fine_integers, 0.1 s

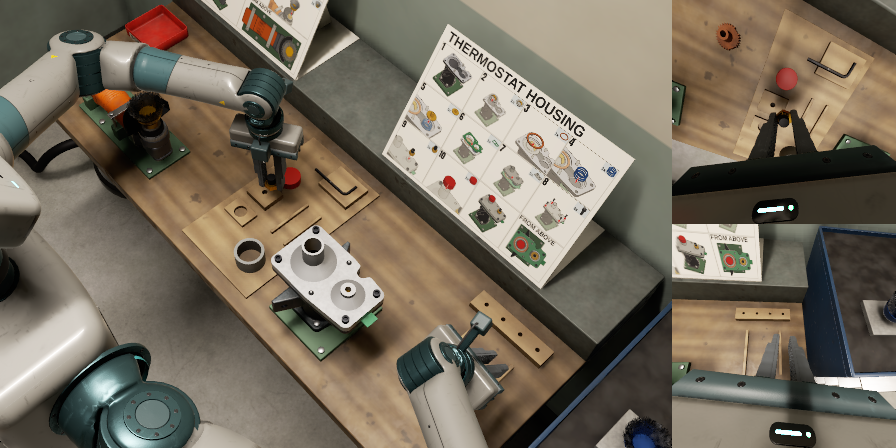R 581 -405 990, 62 -11 -78, -18 -98 0, 18. L 595 166 926, 0 0 -100, 50 -86 0, 25. Base. Camera 32 -588 2234, 38 38 -84, 71 -70 0
58094,-40497,99044,28944,-2681,10217,1764,59515,16630,92580,30306,8201,48,2513,0,0,0

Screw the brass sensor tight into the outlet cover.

58105,-40543,99014,28961,-2688,10221,1764,59457,11383,97985,29862,9714,32,1346,-4,-22,0
